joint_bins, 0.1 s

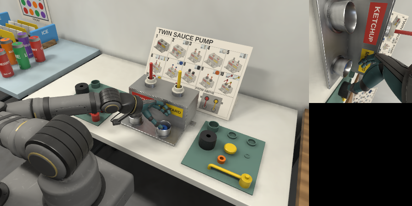R joints -99 98 -77 142 -60 -26 101, 432 -54 72, 15 -78 -61, 99 15 5, 62, tips 13 2 104, 20 76 105, 6 76 105. Torso joints 535. Base. Camera -136 -322 616, 70 38 -60, 49 -87 2

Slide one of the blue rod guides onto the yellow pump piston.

128 128 128 128 129 127 126 196 128 128 128 128 128 128 128 128 128 128 128 128 128
